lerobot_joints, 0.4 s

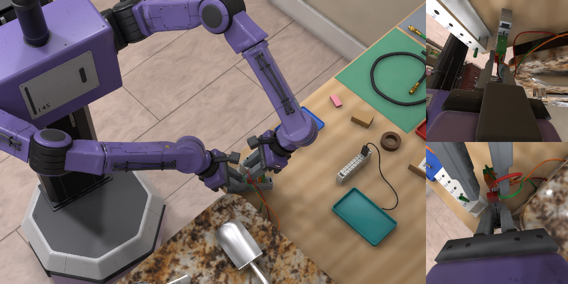R joints 98 -21 61 58 92 36 11, 508 284 37, 29 54 -79, 88 -48 0, 19. L joints 129 30 8 74 26 -91 75, 522 312 100, -25 -48 -84, 88 -48 1, 27. Torso joints 732. Camera 1248 -274 1701, -45 29 -84, 56 83 -1
{"right_j1.pos": 97.9, "right_j2.pos": -21.2, "right_j3.pos": 60.6, "right_j4.pos": 58.5, "right_j5.pos": 92.4, "right_j6.pos": 36.1, "right_j7.pos": 10.8, "right_grip.pos": 21, "left_j1.pos": 129.4, "left_j2.pos": 30.1, "left_j3.pos": 7.5, "left_j4.pos": 74.1, "left_j5.pos": 26.1, "left_j6.pos": -91.2, "left_j7.pos": 74.7, "left_grip.pos": 28, "t1.pos": 731.6}

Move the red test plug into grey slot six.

{"right_j1.pos": 95.8, "right_j2.pos": -22.3, "right_j3.pos": 60.4, "right_j4.pos": 55.8, "right_j5.pos": 93.0, "right_j6.pos": 36.5, "right_j7.pos": 8.4, "right_grip.pos": 0, "left_j1.pos": 116.8, "left_j2.pos": 31.7, "left_j3.pos": 12.4, "left_j4.pos": 49.2, "left_j5.pos": 38.8, "left_j6.pos": -115.8, "left_j7.pos": 83.2, "left_grip.pos": 28, "t1.pos": 731.0}
